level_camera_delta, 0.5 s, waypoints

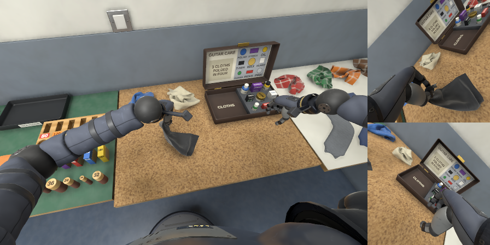R 372 535 404, 0 100 0, -34 0 94, 27, tips 15 18 124, 15 76 125, 6 44 74, -10 40 66, -21 39 59. L -60 525 374, 0 100 0, -18 0 -98, 0, tips 16 -40 123, 17 -53 125, 7 -45 63, -10 -43 56, -22 -42 51. Base. Head -8 55. Camera 692, 0 82 58, 100 0 0

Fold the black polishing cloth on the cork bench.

R500500500500500500501t500500500i500499500m500500500r500500500l501500500 L493499502500499500500t503470485i505529484r500500500l500500500 B500500500 E499500
